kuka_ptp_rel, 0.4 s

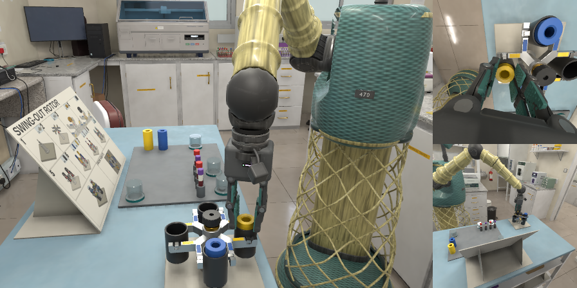R joints 126 5 13 77 -18 -52 2, 895 -163 126, 0 0 -100, 24 -97 0, 31. Torso joints 680. Camera 1387 5 475, -84 -40 -37, -43 90 1

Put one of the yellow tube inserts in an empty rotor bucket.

PTP_REL {A1 -0.06, A2 0.03, A3 0.01, A4 -0.10, A5 0.00, A6 0.01, A7 -0.05}
GRIP(46.8)
